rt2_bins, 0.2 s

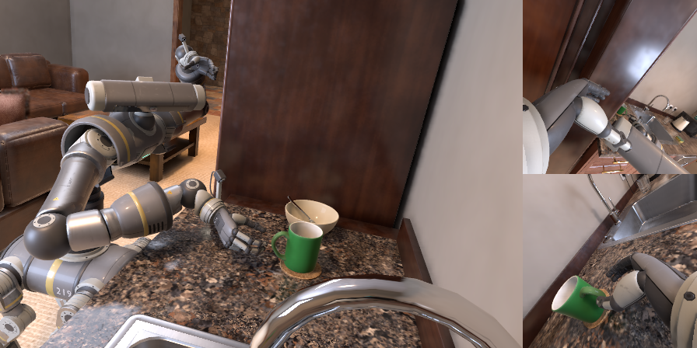R 760 -330 79, 93 29 -24, 25 -95 -17, 39, tips 13 16 104, 17 67 105, 3 67 105, -7 26 73, -16 30 75. L 386 170 372, 16 -95 -26, -99 -15 -6, 81, tips 13 10 103, 18 -89 104, 3 -89 105, -11 -90 102, -24 -88 86. Camera 872 -1065 499, -17 92 -34, 97 22 13

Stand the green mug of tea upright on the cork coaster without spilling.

0 116 112 154 128 128 141 132 128 128 128 128 128 128 128 128 128 128 128 128 128 128 128 128 128 128 128 128 128 0 128 128 128 128 128 128 128 128 128 128 128 128 128 128 128
